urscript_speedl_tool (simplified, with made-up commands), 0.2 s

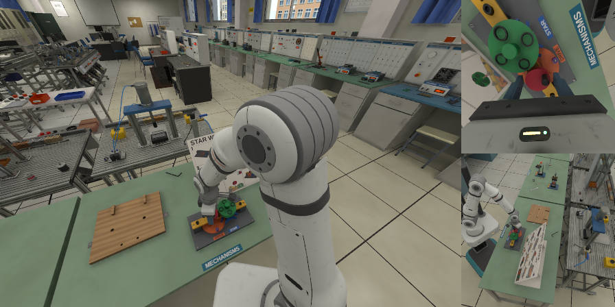R -79 626 332, 0 100 1, -5 1 -100, 62. Base. Camera 714, 0 65 76, 100 0 0

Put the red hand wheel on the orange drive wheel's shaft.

speedl(in_tool([0.000, -0.001, -0.084, 0.00, 0.00, 0.00]), a=5)
rq_move(112)
set_base([0.000, 0.000, 0.00])
